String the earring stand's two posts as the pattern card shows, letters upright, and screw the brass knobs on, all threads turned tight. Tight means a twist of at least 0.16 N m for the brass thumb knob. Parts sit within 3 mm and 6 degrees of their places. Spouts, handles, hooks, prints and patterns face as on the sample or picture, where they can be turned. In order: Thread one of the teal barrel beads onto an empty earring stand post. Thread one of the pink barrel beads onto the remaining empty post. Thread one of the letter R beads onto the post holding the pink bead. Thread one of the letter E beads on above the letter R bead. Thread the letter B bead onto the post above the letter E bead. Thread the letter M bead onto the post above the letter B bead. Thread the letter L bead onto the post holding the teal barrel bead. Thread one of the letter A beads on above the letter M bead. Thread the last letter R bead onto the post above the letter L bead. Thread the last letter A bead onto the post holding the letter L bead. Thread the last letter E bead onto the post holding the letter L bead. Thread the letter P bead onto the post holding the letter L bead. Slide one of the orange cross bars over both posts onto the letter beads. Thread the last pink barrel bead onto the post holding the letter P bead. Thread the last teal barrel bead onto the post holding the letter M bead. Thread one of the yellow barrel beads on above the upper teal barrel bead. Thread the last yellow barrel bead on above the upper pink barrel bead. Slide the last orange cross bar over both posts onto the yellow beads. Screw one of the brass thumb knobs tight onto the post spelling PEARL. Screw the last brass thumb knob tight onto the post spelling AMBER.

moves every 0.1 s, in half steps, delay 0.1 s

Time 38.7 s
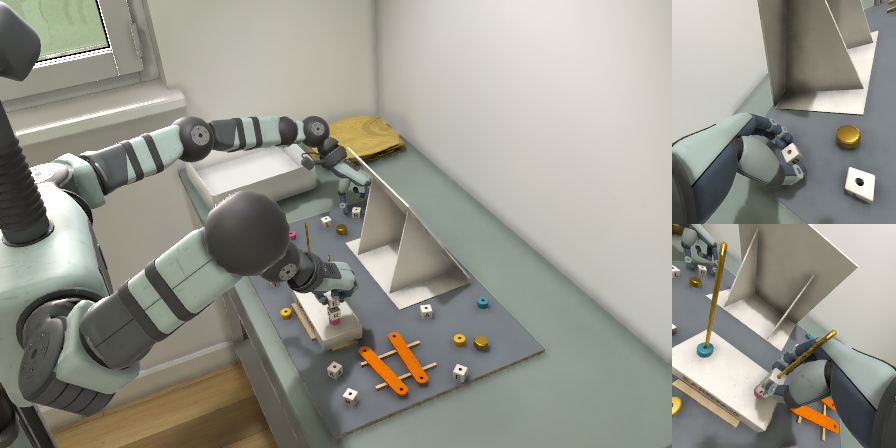C535 R487691462492596525593498536015t513524604i520552605m505552605r492536548e469601388 L499709553495595469402500518033t512484605i520438605m505438605r492466556e418647535

hold
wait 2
R500500497t500504499i500498499m500498499 Lt500496500i500503500m500503500
Rt500501500i500499500m500499500 Lt500495500i500504500m500505500
Rt500499500i500501500m500501500 Lt500495500i500504500
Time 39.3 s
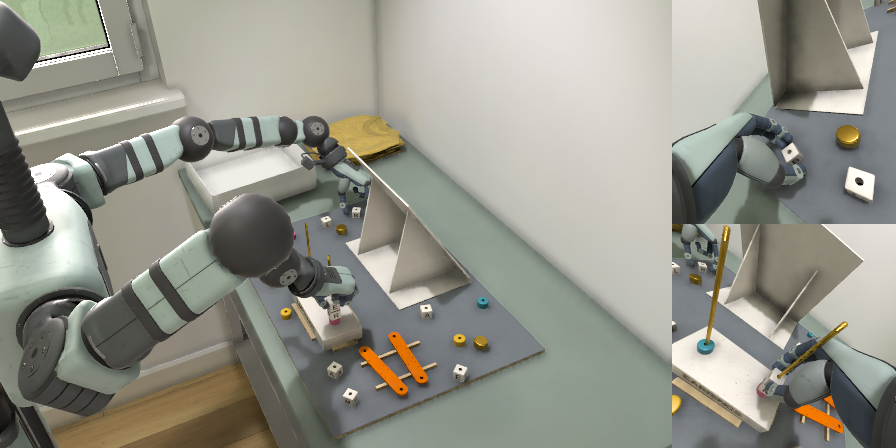C535 R487693462492596526593498536016t513524604i520552605m505552605r492536548e470602389 L499709553495595469402500518032t512483605i520439605m505438605r492466556e418647535

Lt500495500i500504500m500505500
Rt500499500i500501500m500502500 Lt500495500i500504500m500505500
Rt500499500i500502500 Li500504500
R498500499t500495500i500505500m500505500 Lt501491497i499504499m500504498r500500499
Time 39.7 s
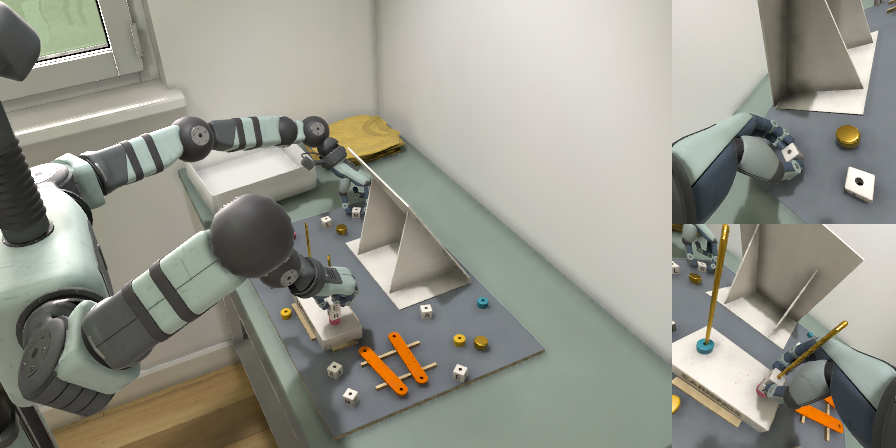C535 R487693462492596526593498536019t512522604i520553605m505554605r492536548e470602389 L499709553495595469402500518019t512477605i520444605m505445605r492466556e418647535

R498500496t500493500i500508500m500508500r500499503 L498496496t502480493i499509497m499509496r500500497
R500498490502496501500t500495500i500507500r500499504 L496486495t502477491i499510497m499510496
R504498481502492501500t500498500r500499505 L494472488500498500500t502480492
R509496464502484501500r500499504 L488452469503496500500t502481493m500510496r500500498
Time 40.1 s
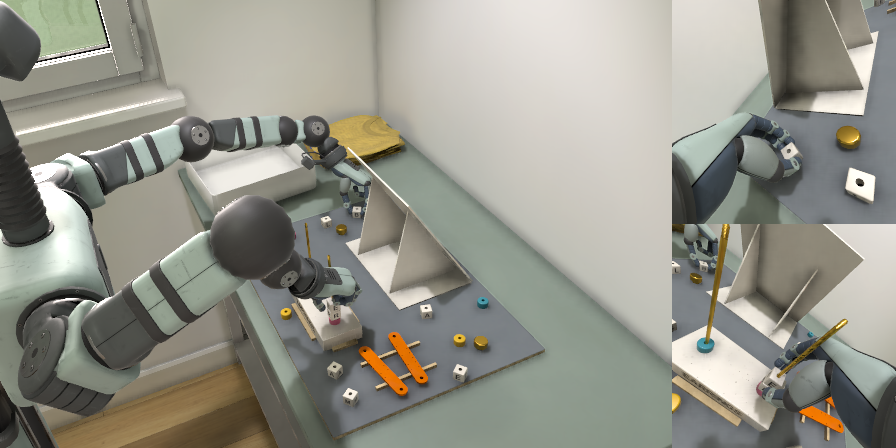C535 R487693461492596526593498537031t512517604i520561606m505561605r492535550e470602387 L499708553494595469402500518014t513473604i520446605m505447605r492466553e418646536

R514496448502478501500r500499503 L480440447501492498500t502483494m500509496r500500498
R514494431502472501500r500499502 L471438428500490500500t501486495i499508498m500508497r500500498
R512496424502468501500 L465444416499488502500t501489497i499505499m500506498r500500498
R509498424502466501500e481544388 L467446410499486502500t500491498i499504499m500505499r500500498
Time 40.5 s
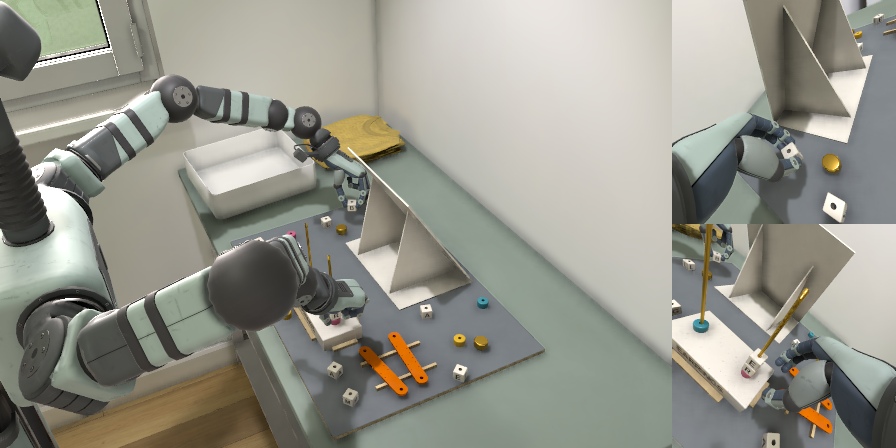C535 R490692451487596525586499551033t512517604i520562605m506562605r492534555e471606369 L496697543497595470401501513014t513473604i520446605m505447605r492466551e413622536

R508502423500464503500e476546399 L470446407500486500500t500493498i499504499m500504499r500499498
R505512424500464503500e472546414 L475446406500486500500t500495498i500503499m500503499r500499498
R502520427500464500500e473544430 L480444407499486502500t500496499i500502499m500502499e482428447
R502528437500468500500 L485442406499486502500t500497499r500499500e486436442
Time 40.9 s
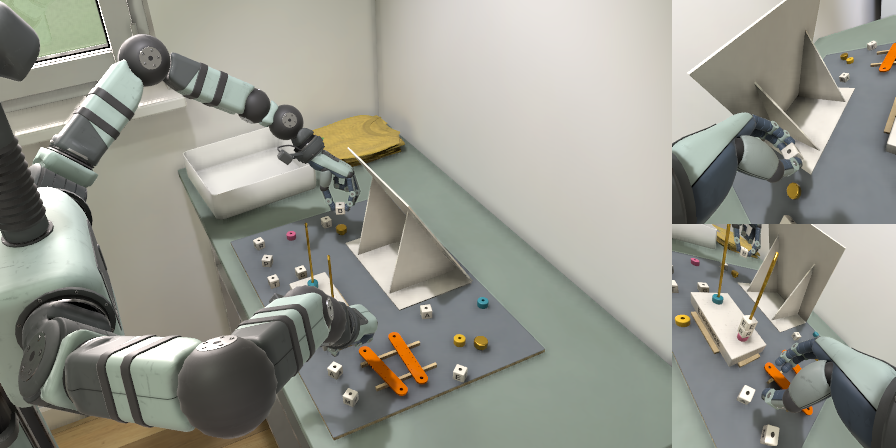C535 R492693434479595521570500572033t512517604i520562605m506562605r492534555e466615346 L490685523500595470400501502015t512474604i520446605m505446605r492465548e407601528

R503532450499472502500 L491442406499486502500t500494498m500503498
R501528466499480502500 L494444405500484500500t501489497i499504499m500505498
R499520482500488500500 L492446407500484500500t501486496i499506499m500507498r500500499
R498510493 L492448404500482500500t502483495i499508498m499509497
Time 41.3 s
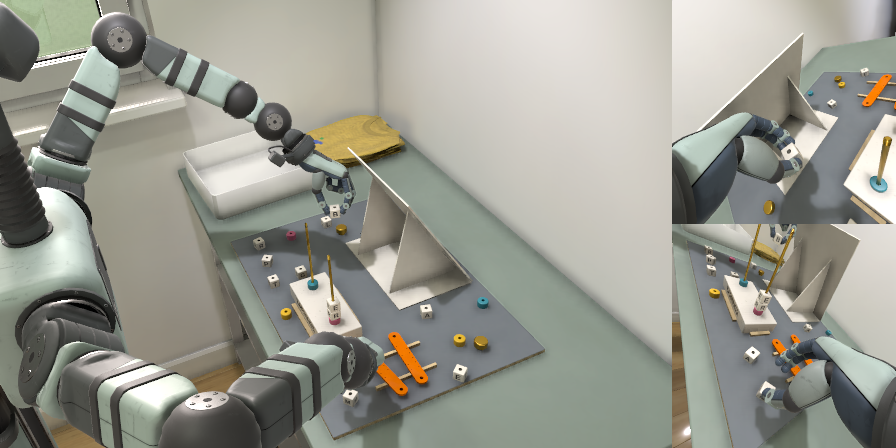C535 R492700423474595517554500584033t512517604i520562605m506562605r492534555e463622338 L489673503503595470401500490015t512474604i520446605m506446605r492464548e403587515

L493452402500480500500
L493460400500480500500t501486496m499508497r500499499
L491468398499480502500t501490497i499506499m500506498
L489482404499480502500t500492498i499504499m500504498
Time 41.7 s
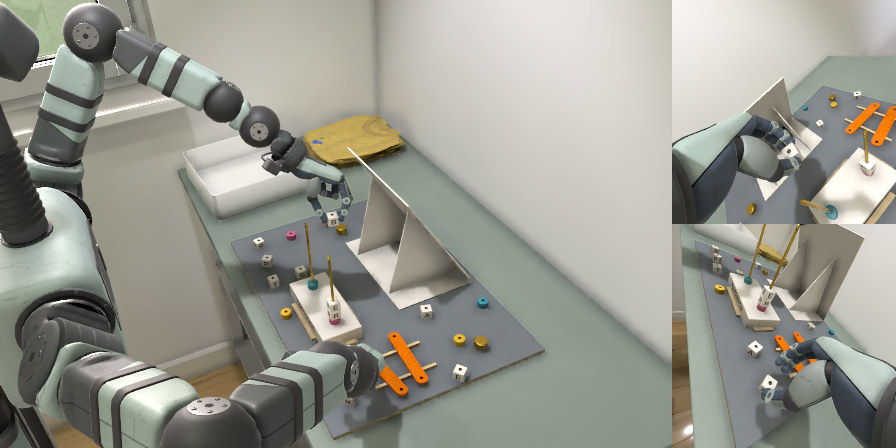C535 R492701422474595516552500586033t512517604i520562605m506562605r492534555e463623337 L488663481507595471403500476014t513473604i520446605m505447605r492464547e400579498

L488494416500482500500t500495499i500503499m500503499
L490502437500486500500t500496499i500502499r500501501e505500456
L492504461498492499500t500497499m500502499r500501502e511504488
L495504484498496499500i500501500r500501503e510506503
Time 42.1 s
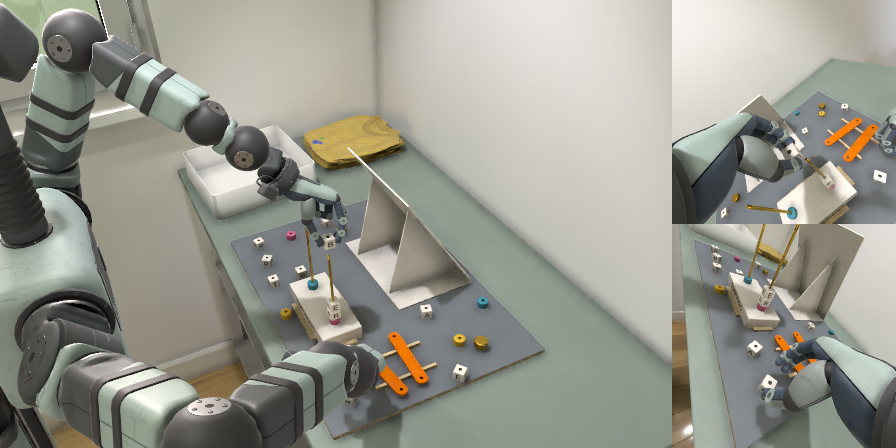C535 R492701421474595516552500586033t512517604i520562605m506562605r492534555e463623338 L486661463510596472407499463015t512475605i520446605m505446605r492464547e399577483

Lt500497499r500501503
Lt500494499i500502500
Lt501492498i499504499m500504499
Lr500500499
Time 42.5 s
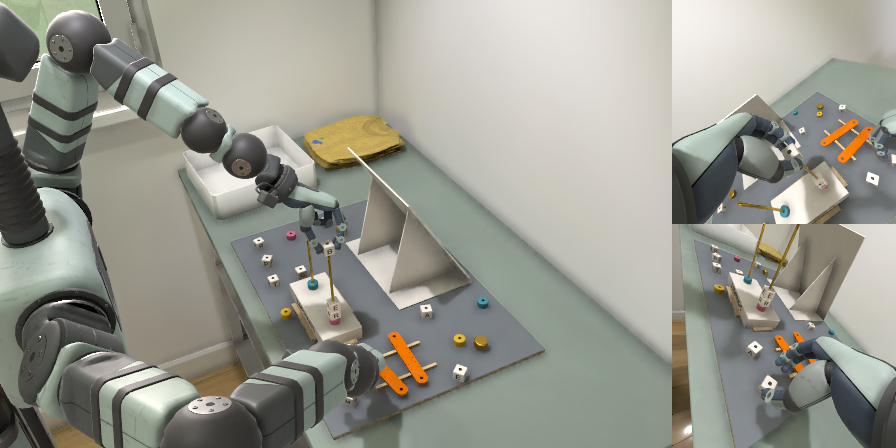C535 R492701422474595516552500586033t512517604i520562605m506562605r492534555e463623338 L486661461511595472408500461016t512475604i520446605m505446605r492465550e400577483

Lt501494499r500499498
Lt500495499i500502499m500503499
Lt500496499m500502499r499500500
Lt500497499r500501501
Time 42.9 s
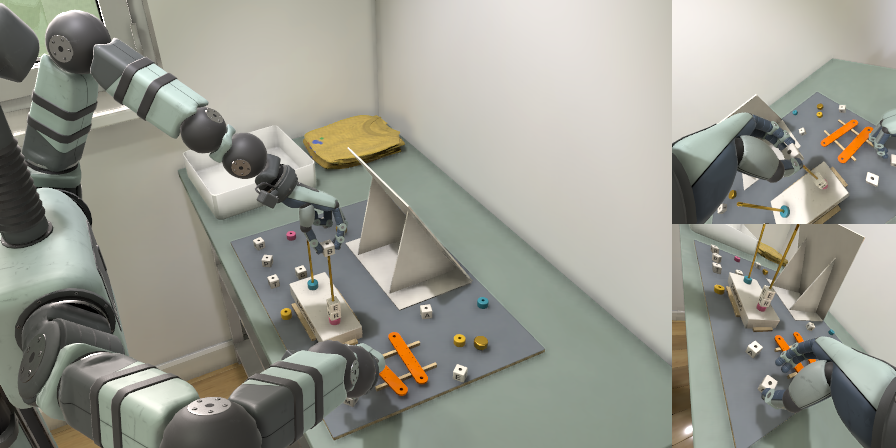C535 R492701422474595516552500586033t512517604i520562605m506562605r492534555e463623338 L486661461511595472408500461015t512475605i520446605m505447605r492464549e400577483

Li500501500r500501502
L498500503t500495499i500502500
R498498503 L498500506t501492498i500503499m500503499
Lt501491498m500504499r500499499
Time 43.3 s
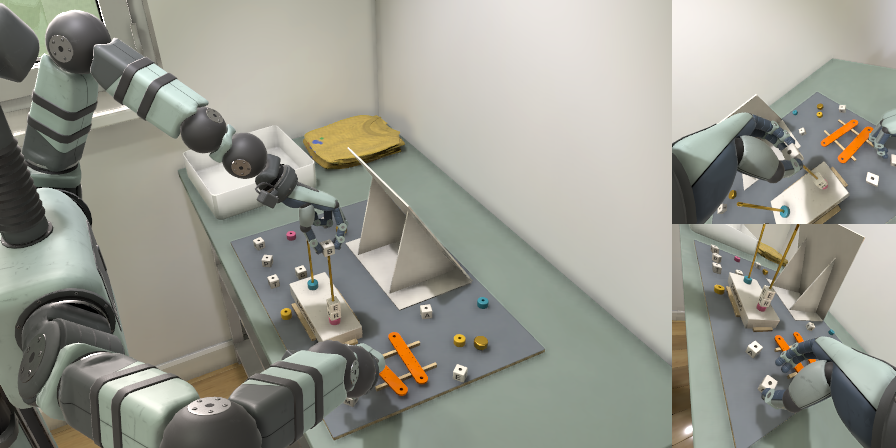C535 R492701422474595516552500586033t512517604i520562605m506562605r492534555e463623338 L486661461511595472408500461016t512475604i520446605m505447605r491465550e400577484

Lt501493498r500499498
R497498500
hold
R497500500 L497500500
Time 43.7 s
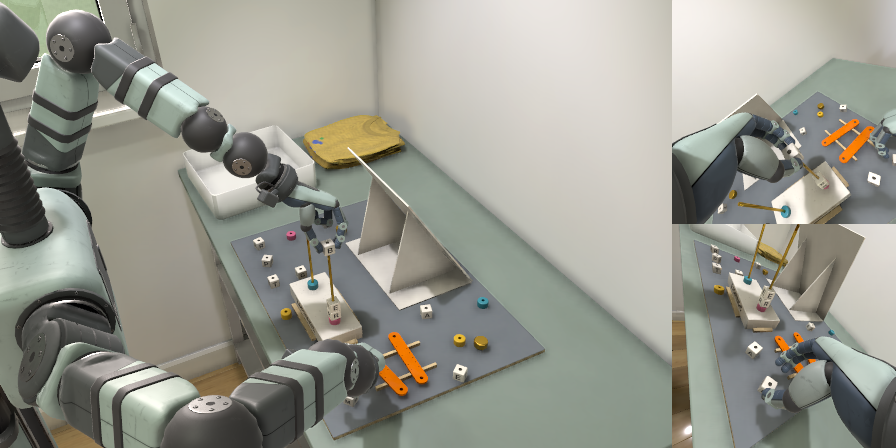C535 R492701422474595516552500586033t512517604i520562605m506562605r492534555e463623338 L486662461511595472408500461015t513475604i520446605m506447605r491464549e400577484

R497508500 L496504502500504497500t500493498
R499516502500498500500 L496508502500506497500t500492498r500500499
R498524503 L496508502i499504499
R498526503 L499510502500502500500
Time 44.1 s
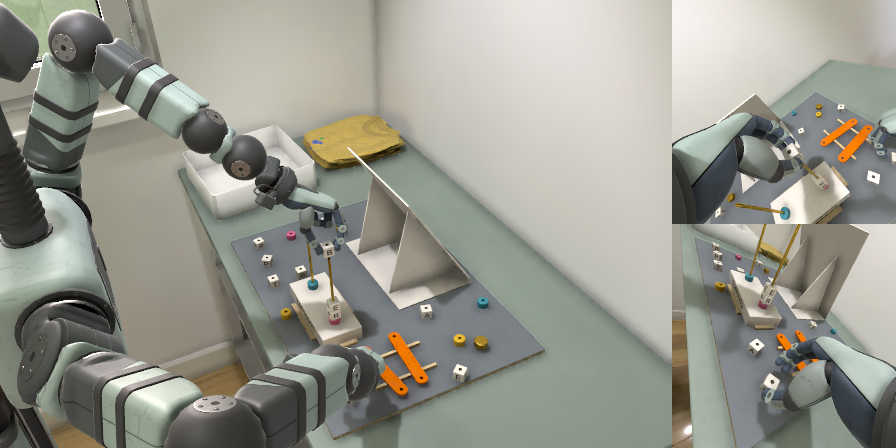C535 R492704422473595516551500586033t512517604i520562605m506562605r492534555e464623338 L486663461512595472407501464015t513475604i520446605m506447605r491464548e400577485

R497522500 L497512500t501492498
R498512499 L497520500
L497534500
R497500500 L496552502
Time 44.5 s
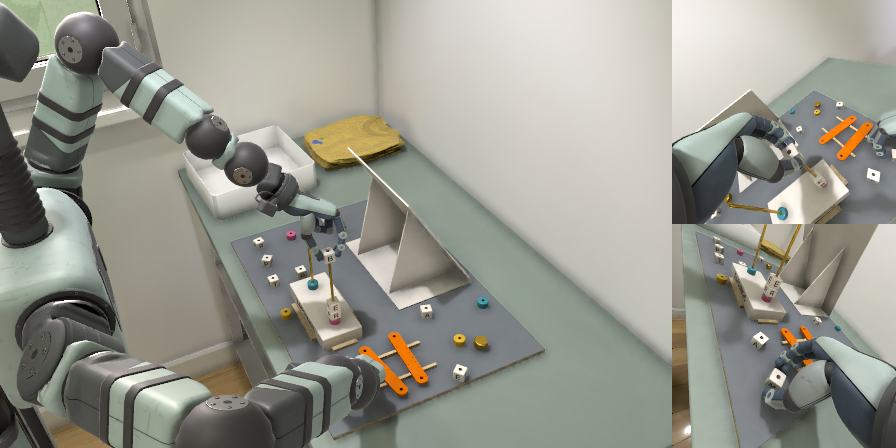C535 R492708422473595516551500586033t512517604i520562605m506562605r492534555e465625340 L486667461511595472407501465015t513475604i520447605m506447605r491464548e402578485

L496568502
L497574500
L497570500
L497554500
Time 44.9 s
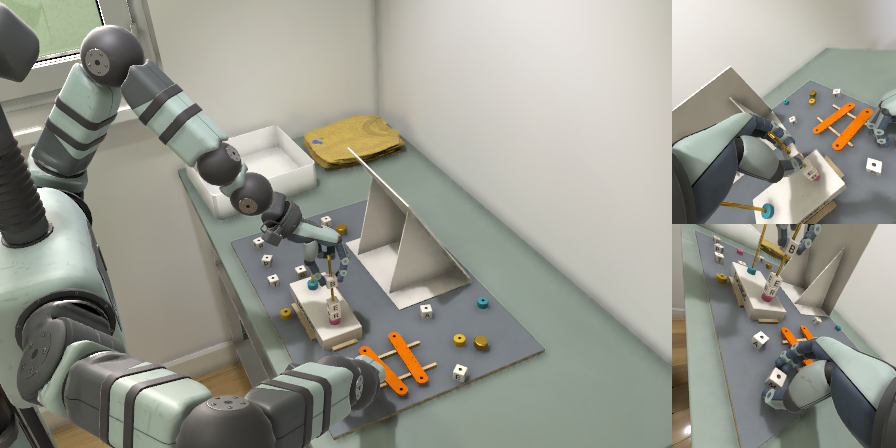C535 R492708422473595516551500586033t512517604i520562605m506562605r492534555e465625340 L486682461511595472407500464015t513474604i520447605m506447605r491464548e411584484

L497532500
L497516500
Lt501493498i500503499
hold
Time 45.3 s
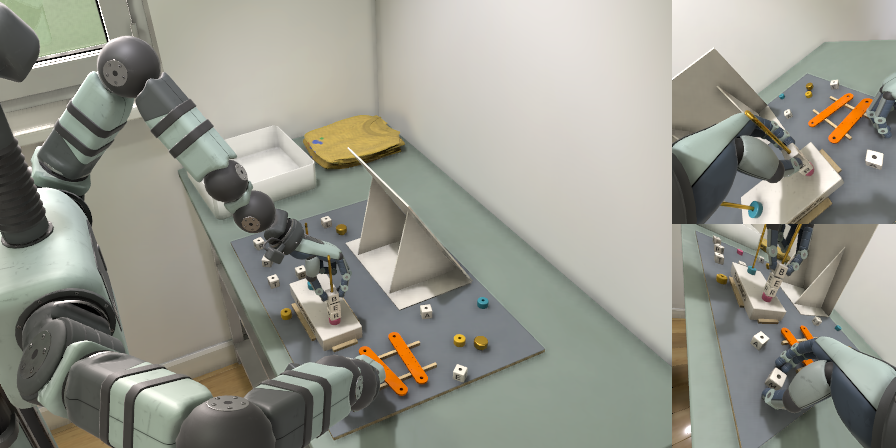C535 R492708422473595516551500586033t512517604i520562605m506562605r492534555e465625340 L486689461511595472407501464015t513474604i520446605m506447605r491464548e416588483

hold
Rt500503500i500496500m500497500 Lt500496499i499502500m500502499
Rt500504500i500495500m500495500 L499500502t500499500i499500500m500501500
Rt500504500i500494500m500495500 Lt500501500m500499500
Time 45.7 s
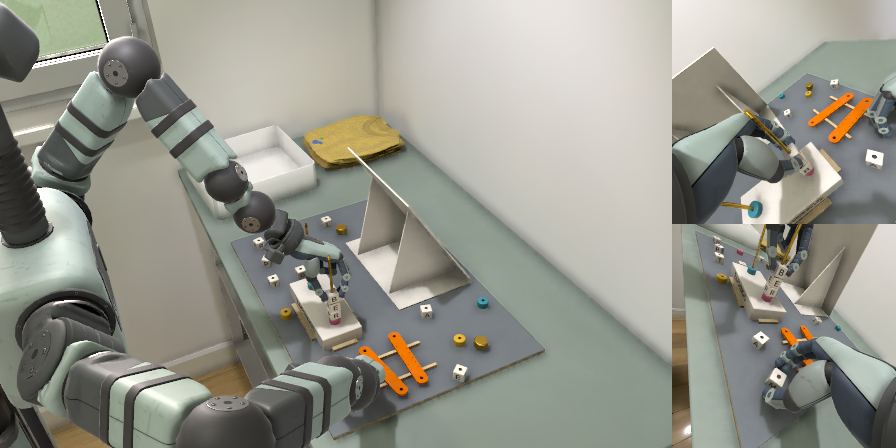C535 R492708422473595516551500586030t512518604i520560606m505561605r492534555e465625340 L486689461511595472407501464016t513475604i520446605m506446605r491464548e416588483

Rt500504500i500494500m500495500 Li500499500
Rt500503500m500495500 Lt500501500m500499500
Rt500503500 Lt500501500i501498500m500498500
Rt500499500m500499500 Lt500504500i501495500m500495500
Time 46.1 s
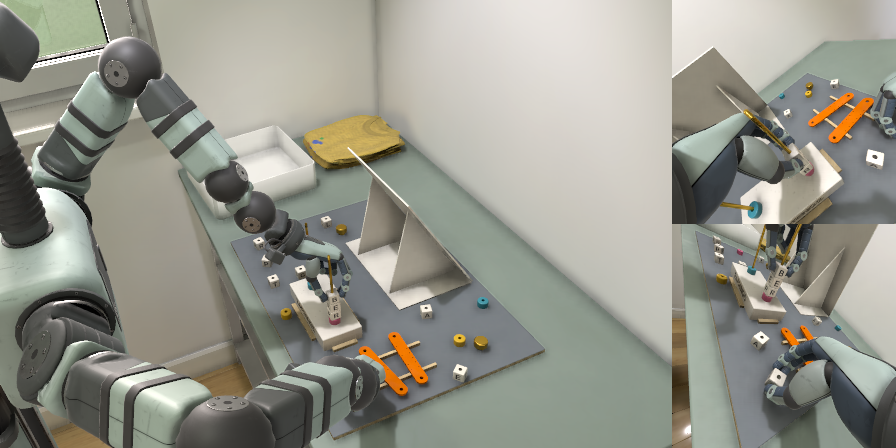C535 R492708422473595516551500586019t512522604i520554606m505555605r492534555e465625340 L486689461511595472407500464019t513476604i520445605m506445605r491464548e416588483

Rt501508498i499495498m500496498 L496498502t500507500i500493500m500493500r500501503
R499492502t502518494i499491497m499491496r500500498 L496490509i500495500r500502505
R498482503499504502500t503525491i498487496m499488495 L497478520r500502505
R495468506500508500500t502522492m499490496r500500497 L502464541r500500504
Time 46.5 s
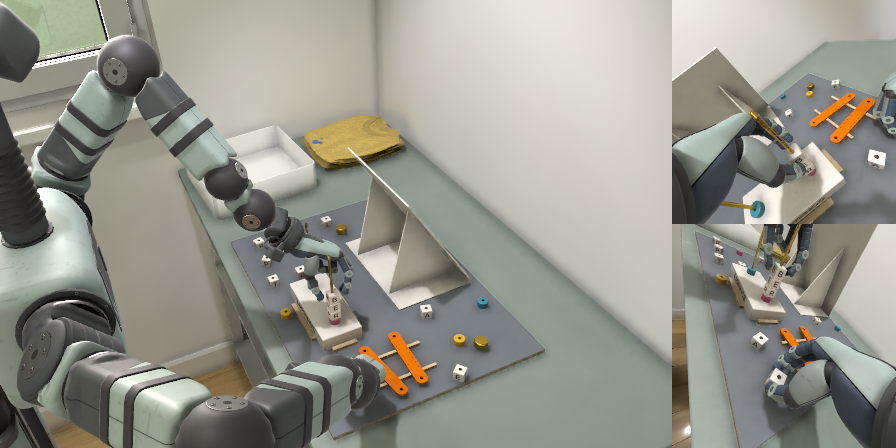C535 R492707422473595516551500586014t513525603i520552605m505552604r492534554e465625340 L486687463511595472407501464031t512483604i520439605m506438605r491466551e416588484

R494456511500512500500t502521493 L507452560r500500503
R494444521500516500500t501517494i499490497m500492497r500500498 L520448577500498500500
R494434531498520499500t501513496i499493497m500495498r500500498 L527456590
R493432540498522499500t500509498i500495498m500496499r500500498 L523476600500496500500
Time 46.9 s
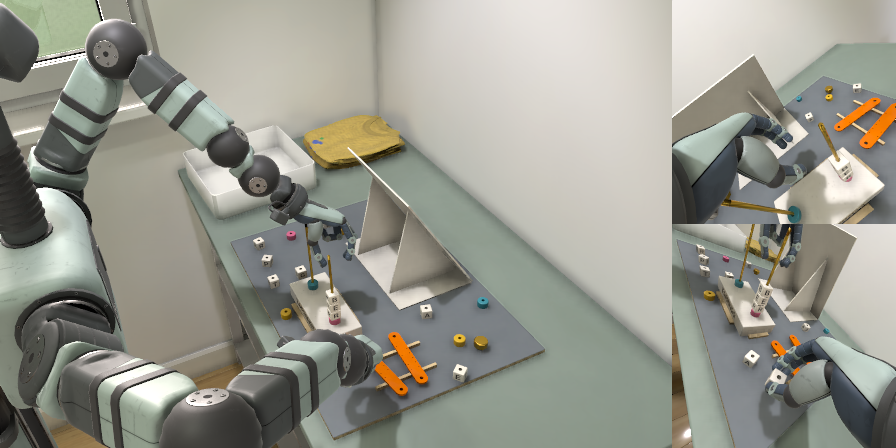C535 R492697425475595519560500580014t513525604i520551605m505552605r492534551e463621339 L489678477512595472407501464032t512483604i520438605m506438606r491466555e410584492

R492432544500522500500t500506499i500496499m500498499r500500498 L512498607500496500500
R491434546500522500500t500504499i500497499r500501498 L501514606500496500500
R488436549500522500500t500503499m500499499 L492526604
R489436552500520500500t500502500i499498500r500501500e501452548 L487536600500498500500
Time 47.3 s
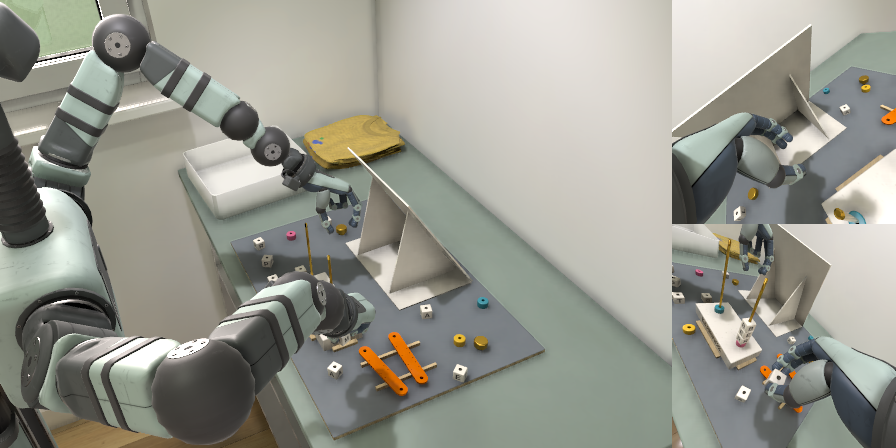C535 R490683435479595522573500569016t512524604i520551605m505552605r492534549e462611344 L491678499512595472408500461032t512483604i520438605m506438606r491466555e408586506

R490436553500520500500t500503499r500501502 L486540599500496500500
R490440553500522500500t501507498i499497499m500498499r500500501 L487542598
R488442556500522500500t501506498i500497499m500499500 L484546598
R490446557502522501500t501506499m500498500r500500499 L481548596
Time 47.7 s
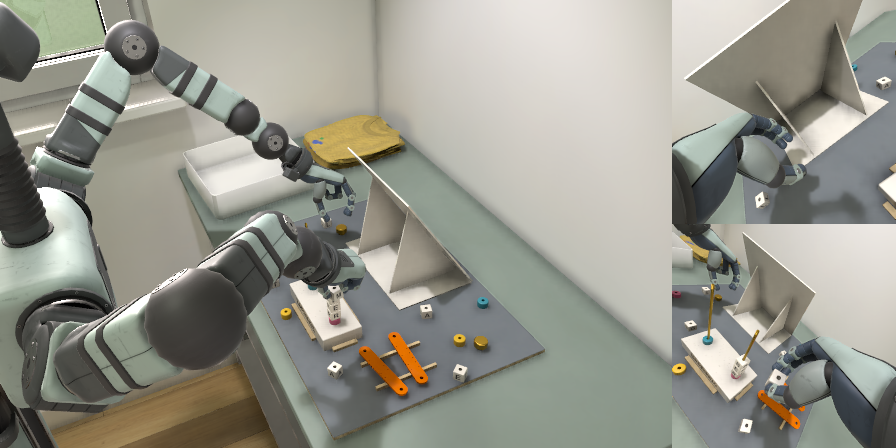C535 R489669447483595525583500556016t512524604i519551605m505552605r492535550e461599355 L489687521512595472408500460032t512483604i520438605m506438606r491466555e407593519

R491450556502522501500t501509498i500495498m500496499 L479550592
R490464550500518500500r500501498 L478546583500498500500
R492478541500514500500i499495499 L476540569
R495492526501510498500t501508498 L480528547
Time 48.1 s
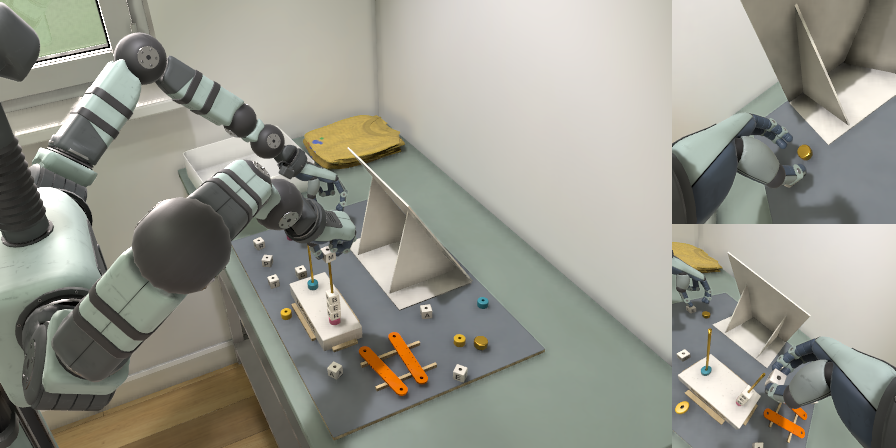C535 R487661459486595527590501543015t512524604i520551605m505552605r492535548e457589369 L484698540512595472409500459032t512483604i520438605m506438606r491466555e406602530

R498502513501506498500 L487516528
R498504503t501507499i499496499m500497499 L493506510
Rt501505499m500498500 L497500500
Rt501504499i500497499m500499500r500500501
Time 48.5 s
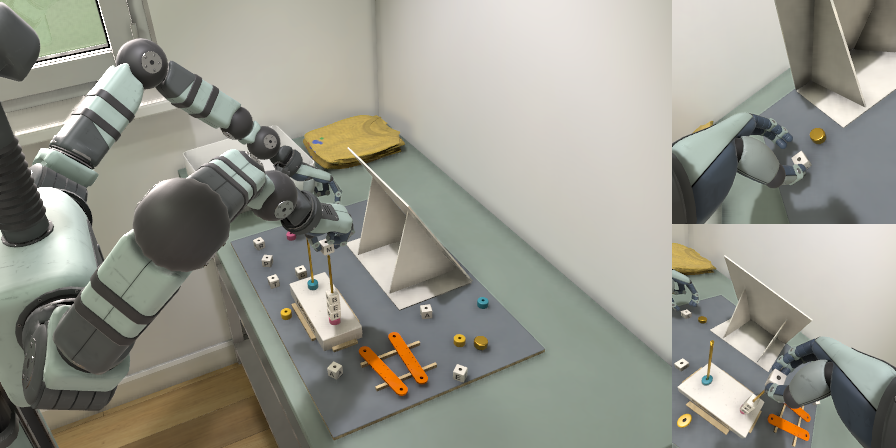C535 R486661462488595528592500540016t512524604i520551606m505552605r492536548e457587375 L481702546512595472409500459032t512483604i520438605m506438606r491466555e404607534

Rt501503499i500498499r500499502
Rr500499503
Rt500502500m500499500r500499503
hold
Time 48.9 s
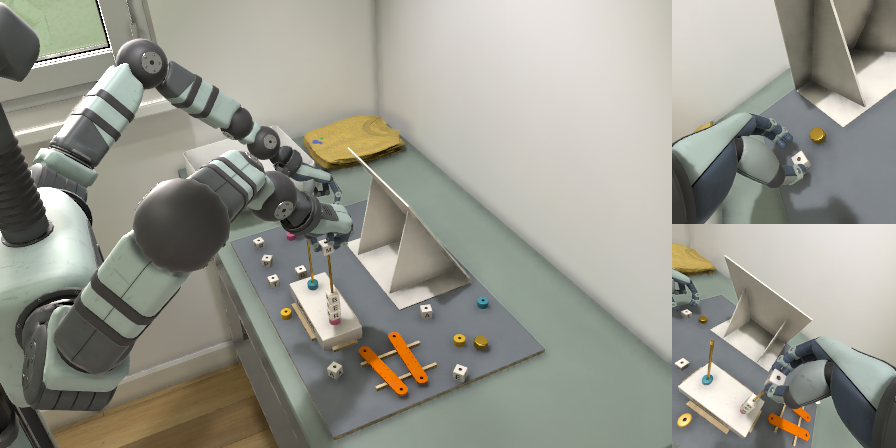C535 R486661462488595528592500540016t513523604i520551605m505553605r492535550e457587375 L481702546512595472409500459032t512483604i520438605m506438606r491466555e404607534

Rt500504499r500500502
Rt501504499m500499499
Rt501503499i500499500
R500500497 L500498497
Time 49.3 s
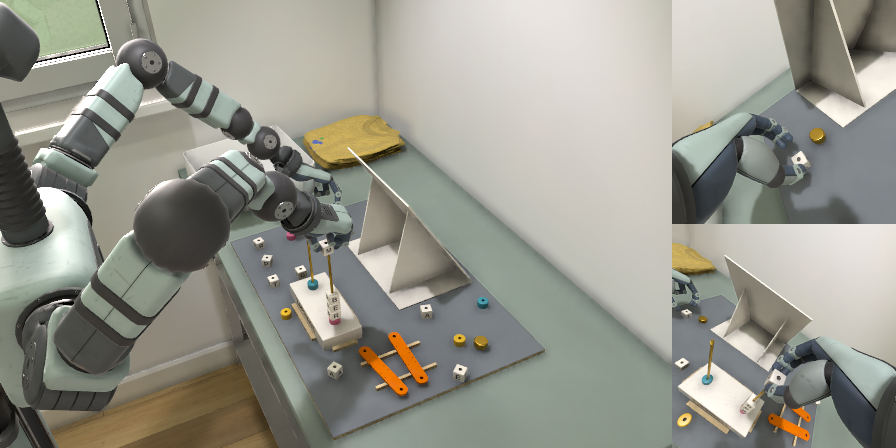C535 R486661462488595528592500540016t512523604i520551605m506553605r492535552e457587375 L481702546512595472409500459032t512483604i520438605m506438606r491466555e404607534

R501500496t500505499i499498499 L501496496
Rt500506499i499496499m500498499r500500499
R498498496r500500498
Rt501507499m500497499
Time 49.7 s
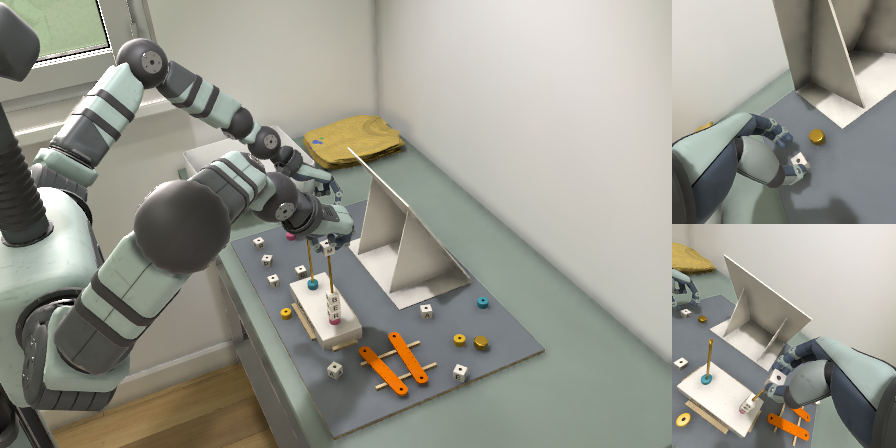C535 R486661461488595528592500540016t512523604i520551605m506553605r492535552e457588375 L482702546512595472409500459032t512483604i520438605m506438606r491466555e405606534

Rr500500498
R498500499500504500500t501506499r500501498 L498502499
R500504500498510499500t501504499i500497499m499498500r500500499 L498510499
R500508500498510499500t501503499m499499500r500500501 L498518499
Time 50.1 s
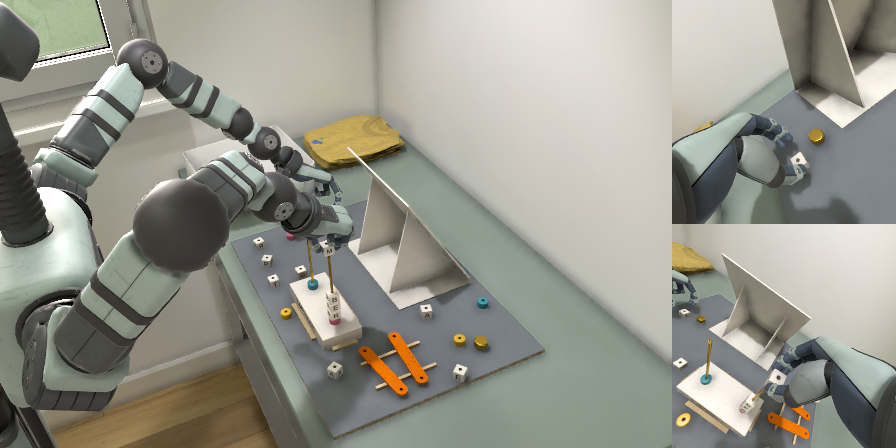C535 R486661461488595528593500538016t512524604i520551606m506552605r492535549e457587375 L482702545512595472409500459032t512483604i520438605m506438606r491466555e405607534

R500508500500506500500i500498500m500499500 L497526498
R500510497t500502500r500500502 L500526497
R498512496r500499502 L500520497
R497518498r500499502 L498512499
